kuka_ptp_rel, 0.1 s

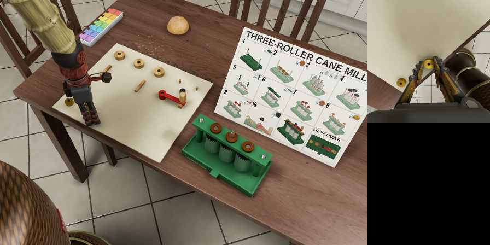R joints -43 24 42 98 1 15 -129, 370 324 32, 0 0 -100, -15 -99 0, 28. Torso joints 261. Camera 356 -373 898, 26 51 -82, 90 -44 1

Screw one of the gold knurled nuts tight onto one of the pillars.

PTP_REL {A1 0.01, A2 -0.22, A3 -0.06, A4 0.14, A5 -0.02, A6 0.13, A7 0.01}
GRIP(18.0)
